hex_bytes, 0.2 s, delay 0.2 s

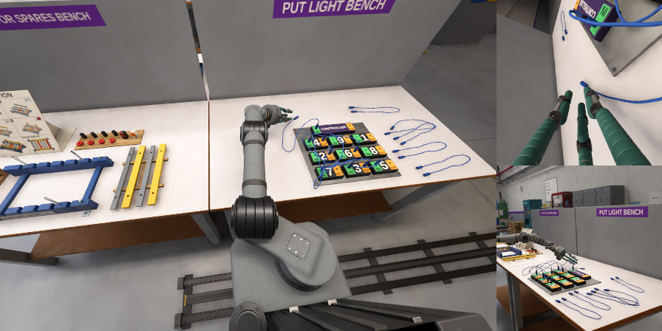R 233 664 818, 71 45 54, 34 45 -82, 29. Base. Head -8 55. Camera 716, 0 82 57, 100 0 0

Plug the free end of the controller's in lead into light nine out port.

800800800800800800C60800800800800800
